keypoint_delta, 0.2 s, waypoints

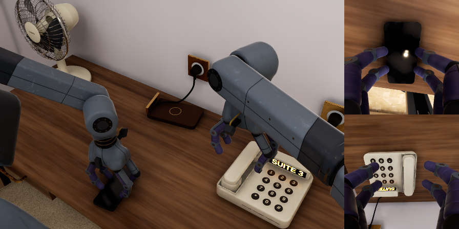R 151 682 647, 0 100 0, -81 0 59, 89, tips 22 -54 176, 22 54 176, -22 55 176, -22 -54 176. L -201 850 694, 0 100 0, 90 0 -44, 53, tips 22 35 175, 22 -37 175, -22 -37 175, -22 37 175. Camera 874, -3 65 76, 100 4 0

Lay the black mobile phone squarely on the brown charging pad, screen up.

R500500500504500498497500503t500500500i500500500m500500500r500500500 L500501500485499508515499493t500491498i500515497m500516497r500484497
